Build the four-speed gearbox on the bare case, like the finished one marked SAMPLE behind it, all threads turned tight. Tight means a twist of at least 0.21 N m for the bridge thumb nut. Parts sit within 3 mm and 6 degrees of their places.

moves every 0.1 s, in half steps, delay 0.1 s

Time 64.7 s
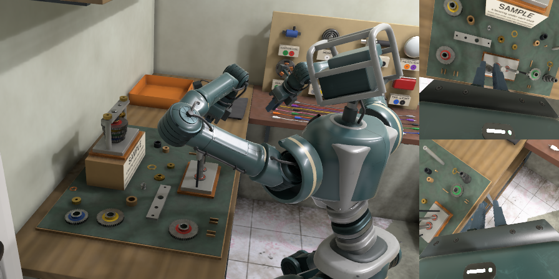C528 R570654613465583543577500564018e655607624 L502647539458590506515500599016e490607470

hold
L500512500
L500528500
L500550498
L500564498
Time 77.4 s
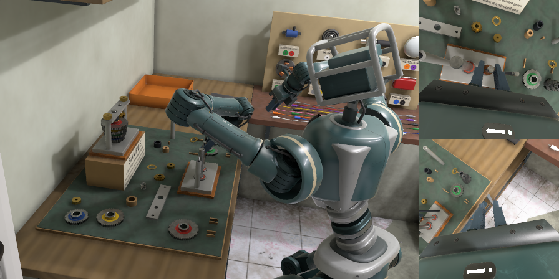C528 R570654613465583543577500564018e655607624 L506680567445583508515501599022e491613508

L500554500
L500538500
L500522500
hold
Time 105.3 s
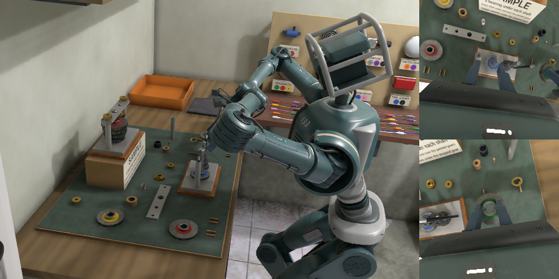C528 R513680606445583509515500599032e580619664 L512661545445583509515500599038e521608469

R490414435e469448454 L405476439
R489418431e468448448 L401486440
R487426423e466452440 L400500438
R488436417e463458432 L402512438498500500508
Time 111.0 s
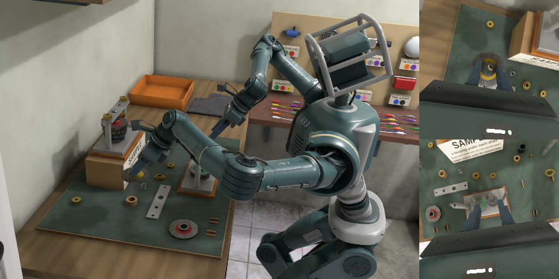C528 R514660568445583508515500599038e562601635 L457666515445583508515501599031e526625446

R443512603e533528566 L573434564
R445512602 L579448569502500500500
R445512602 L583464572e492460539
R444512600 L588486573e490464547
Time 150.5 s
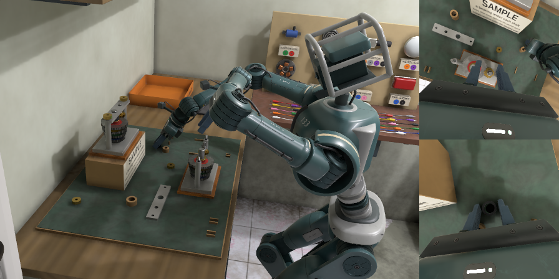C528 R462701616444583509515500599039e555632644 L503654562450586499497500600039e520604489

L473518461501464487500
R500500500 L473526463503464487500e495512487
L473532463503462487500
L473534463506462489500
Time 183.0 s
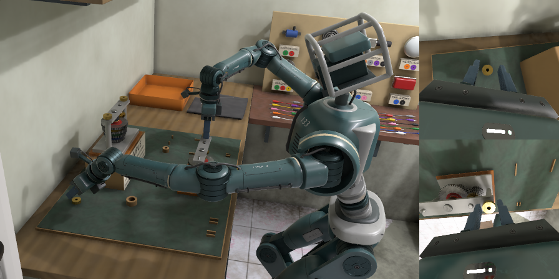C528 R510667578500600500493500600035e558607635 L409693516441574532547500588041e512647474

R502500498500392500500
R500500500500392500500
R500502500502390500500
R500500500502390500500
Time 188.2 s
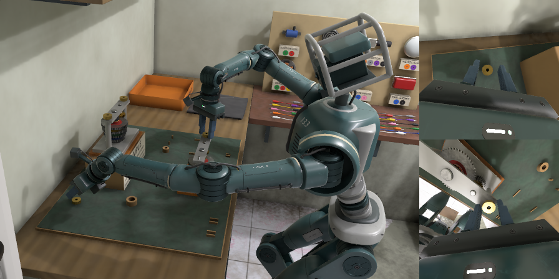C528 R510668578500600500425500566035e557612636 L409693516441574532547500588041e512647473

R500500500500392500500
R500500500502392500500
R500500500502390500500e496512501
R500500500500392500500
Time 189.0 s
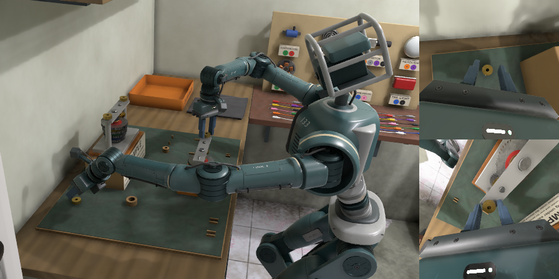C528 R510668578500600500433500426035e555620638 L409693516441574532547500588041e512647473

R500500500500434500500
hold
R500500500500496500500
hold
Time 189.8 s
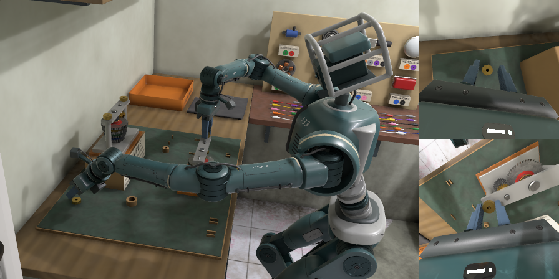C528 R510668578500600500457500410028e554621638 L409693516441574532547500588041e512647473

R500500500498606500500
R500500500498608500496e506480499
R500500500500610500500
R500500500500610500500
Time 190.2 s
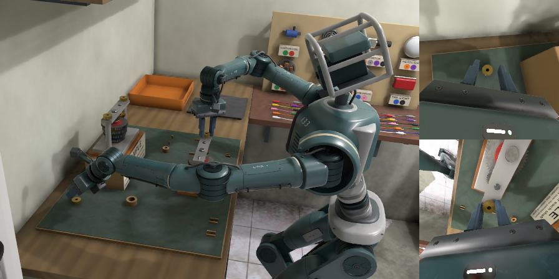C528 R510668578500600500406500465028e555618637 L409693516441574532547500588041e512647474

R500500500498610500500
R500500500498610500500
R500500500500608500500e507478494
R500500500500608500500
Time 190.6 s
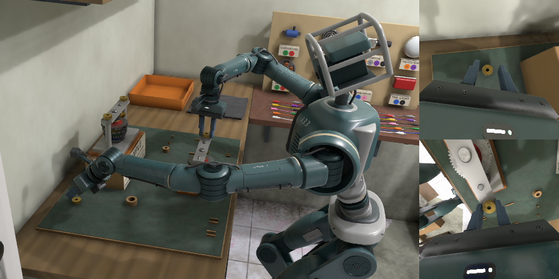C528 R510668578500600500409500542028e556614637 L409693516441574532547500588041e512647474

R500500500500608500500
R500500500500610500500
R498500500500608500500e508476492
R498500500500608500500
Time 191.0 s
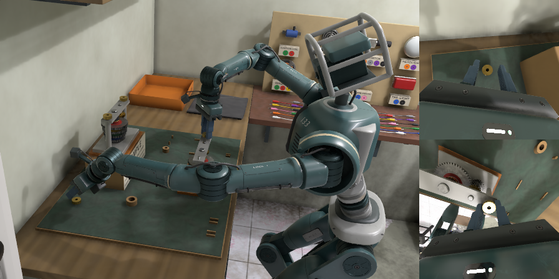C528 R510668578500600500464500593028e557610635 L409693516441574532547500588041e512647474

R498500500500608500500
R498500500500608502500
R498500500500608502500
R498500500498608502500e512470487
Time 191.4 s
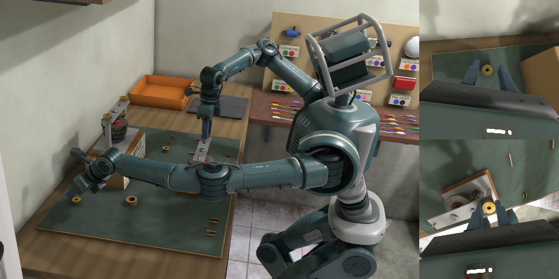C528 R510668578500600500540500591028e559605633 L409693516441574532547500588041e512647474

R498500500498608500500
R498500502500608500500
R498500502500610500500
R498500502500610502500
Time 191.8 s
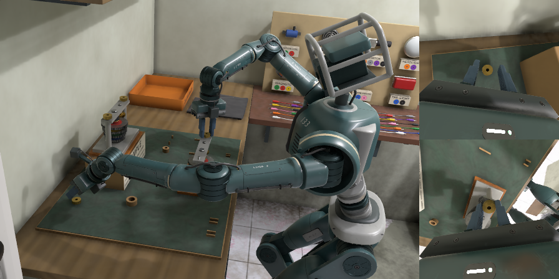C528 R510668578500600500593500537028e561600631 L409693516441574532547500588041e512647474

R498500502500594502510
R498500502500522500508
R500500502500442500500
R500500502502400500500
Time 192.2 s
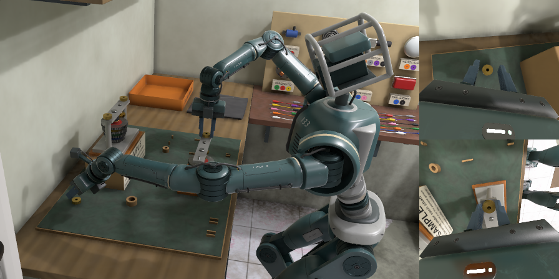C528 R510668578500600499600500499028e562596628 L409693516441574532547500588041e512647474

R500500500502392500500
R500500500500390500500
R500502500500390500500e493522514
R500502500500390500500
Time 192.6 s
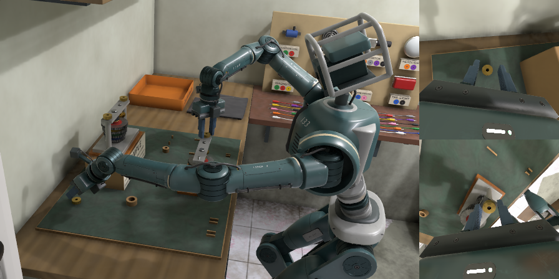C528 R510668578500600500579500562036e560602632 L409693516441574532547500588041e512647474

R500500498500392500500
R500500500500392500500
R500500500500392500500
R500500500502392500500
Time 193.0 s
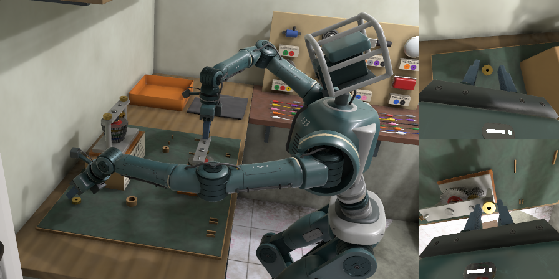C528 R510668578500600500512500599036e558607634 L409693516441574532547500588041e512647474

R500500500502392500500
R500500500500390500500e495516505
R500500500500392500500
R500500500500390500500
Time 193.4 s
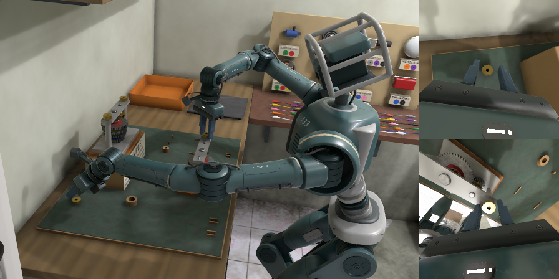C528 R510668578500600500431500573036e557611636 L409693516441574532547500588041e512647474

R500500500500392500500
R500500500500392500500
R500502500500392500500
R500500500500392500500
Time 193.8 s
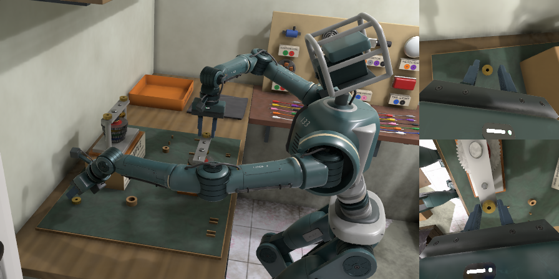C528 R510668578500600500400500503036e556616637 L409693516441574532547500588041e512647474

R500500500502392500500e496512501
R500500500502390500500
R500500498500392500500
R500500500500392500500
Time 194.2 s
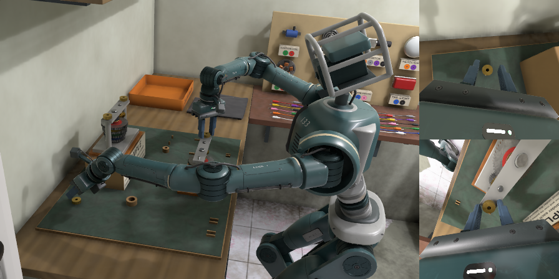C528 R510668578500600500426500432036e555619637 L409693516441574532547500588041e512647474

R500500500500404500489
R500500500500476500500
R500500500500558500500e504486499
R500502500500600500500
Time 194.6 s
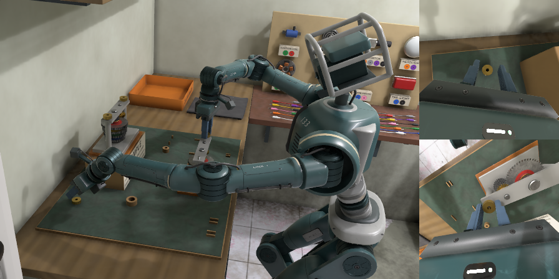C528 R510668578500600500457499410028e554622638 L409693516441574532547500588041e512647474

R500502500500608500500
R500502500500608500497
R500502500500608500500e505480497
R500502500500610500500
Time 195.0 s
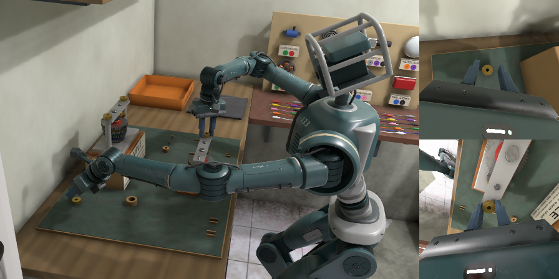C528 R510668578500600500406500465027e555618637 L409693516441574532547500588041e512647474

R500502500498608500500
R500502500498608500500
R500502500500608500500
R500502500500608500500e507476492
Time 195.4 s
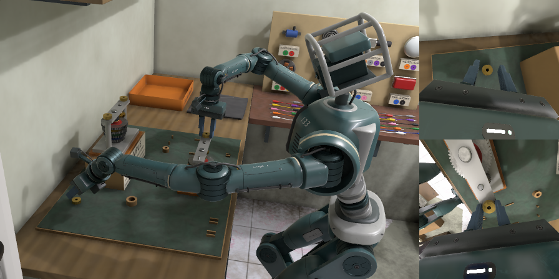C528 R510668578500600500409500541027e556615637 L409693516441574532547500588041e512647474

R500502500500608500500
R498502500500608500500
R498502500500608500500
R498502500500610500500
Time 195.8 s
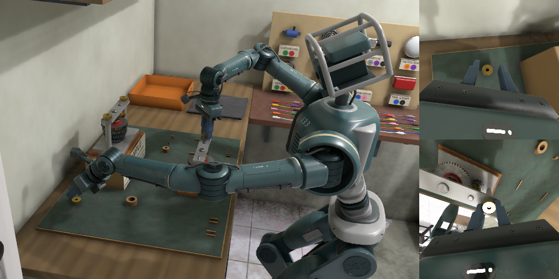C528 R510668578500600500464500593027e557610635 L410693516441574532547500588041e512647474

R498502500500610502500
R498502500500608502500e510472490
R498502500500608500500
R498502500498610500500
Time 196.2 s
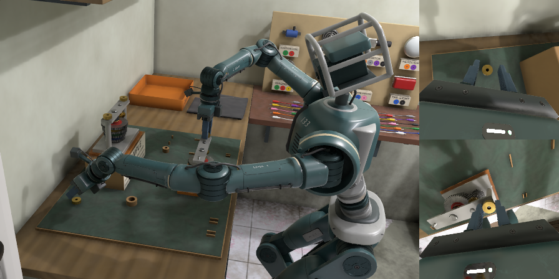C528 R510668578500600500540500592027e559606634 L410693516441574532547500588041e512647474

R498502500498608500500
R498500502500608502500
R498500502500608500500e512470481
R498500502500608500500
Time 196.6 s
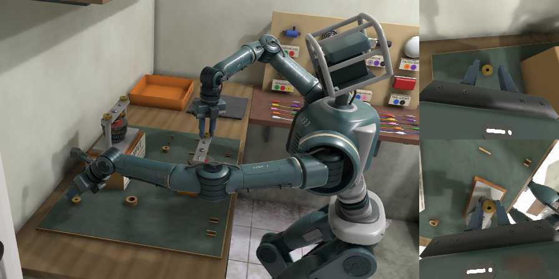C528 R510668578500600500593500537027e560601631 L409693516441574532547500588041e512647474

R498500502500602500500
R498500502500566500500
hold
R498500502502504500500
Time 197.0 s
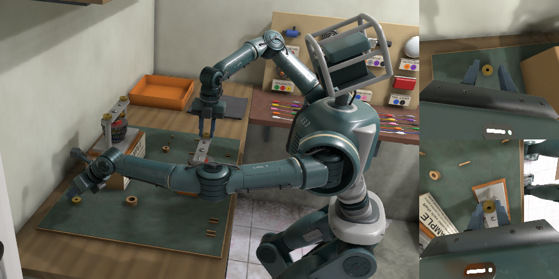C528 R510668578500600499598500480027e562596628 L409693516441574532547500588041e512647473

hold
hold
R500500502500454502508
R500500502500410500500
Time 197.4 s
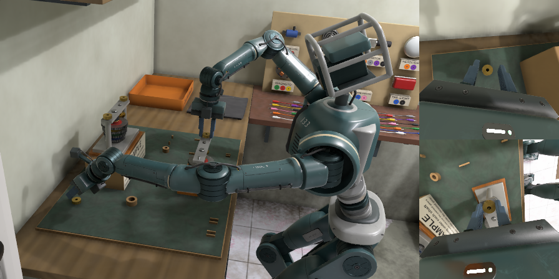C528 R510668578500600500598500481027e562596628 L409693516441574532547500588041e512647473

R500500502500388500500
R500500498500390500500
R500500498502390500500
R498500500502388500500
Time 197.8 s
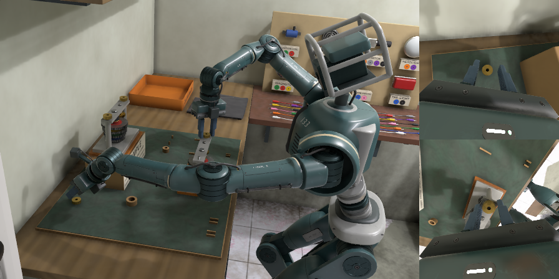C528 R510668578500600500583500555035e561601632 L409693516441574532547500588041e512647474

R500500500500388500500
R500500500500388500500e494520511
R500500500500390500500
R500500500500390500500
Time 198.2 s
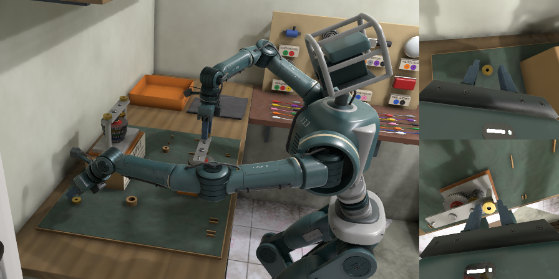C528 R510668578500600500518500598035e559606634 L409693516441574532547500588041e512647473

R500502500500388500500
R500502500502388500500
R500500500502390500500
R500500500500390500500e495514505
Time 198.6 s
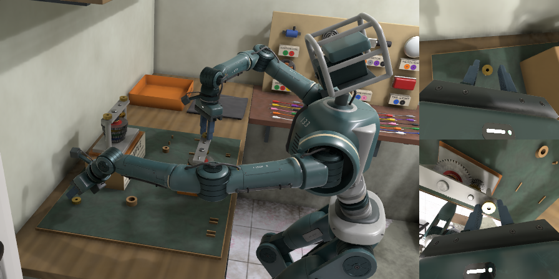C528 R510668578500600500442500581035e557611636 L409693516441574532547500588041e512647474

R500500500500388500500
R500500500500388500500
R500500500500390500500
R500500500500388500500
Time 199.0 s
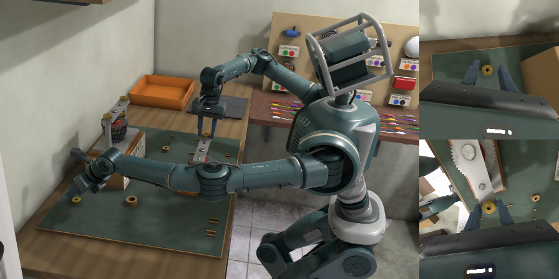C528 R510668578500600500401500514035e556615637 L409693516441574532547500588041e512647474

R500500500502388500500
R500500500502388500500
R500500500500388500500
R500500500500390500500e498508500
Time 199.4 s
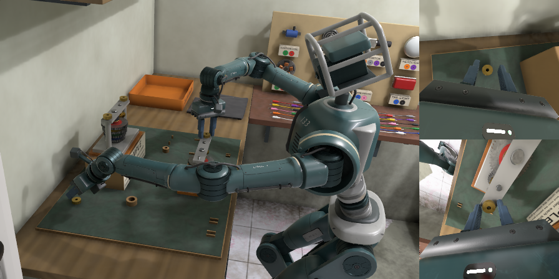C528 R510668578500600500421500439035e554619637 L409693516441574532547500588041e512647474

R500500500502390500500
R502500498502390500500
R500502500500390500500
R500500500500402500465
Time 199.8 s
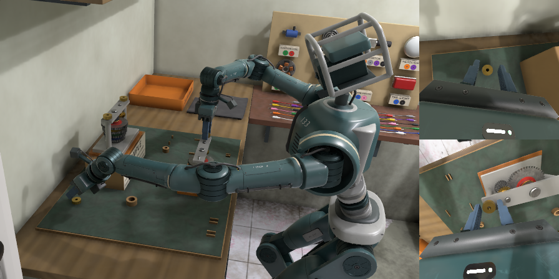C528 R510668578500600500488500401035e554622638 L409693516441574532547500588041e512647474

R500500500500474500500
R500500498500554500500
R500500500500598500500
R500500500500606500500e503482497
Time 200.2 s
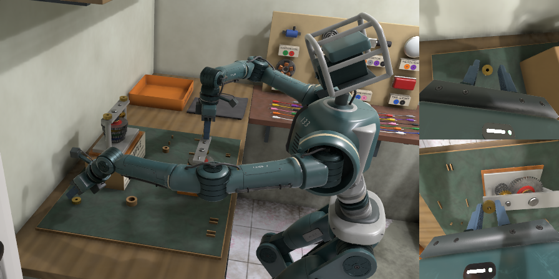C528 R510668578500600500491500400027e554623638 L409693516441574532547500588041e512647474

R500500500500606500500
R500500500498606500500
R500500500498606500500
R500500500498606500500e506482499
